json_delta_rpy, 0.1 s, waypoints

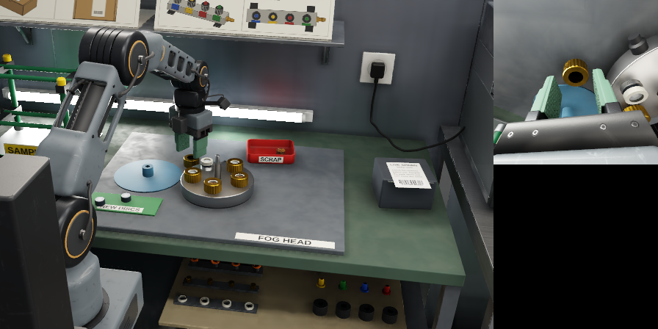R 594 -107 59, 0 0 -100, -52 -85 0, 47. Base. Camera -670 -404 698, 88 11 -47, 14 -99 3

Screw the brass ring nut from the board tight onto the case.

{"arm": {"position": {"x": -0.1, "y": 0.0, "z": -18.7}, "rotation": {"roll": 0.0, "pitch": 0.0, "yaw": -0.2}}}
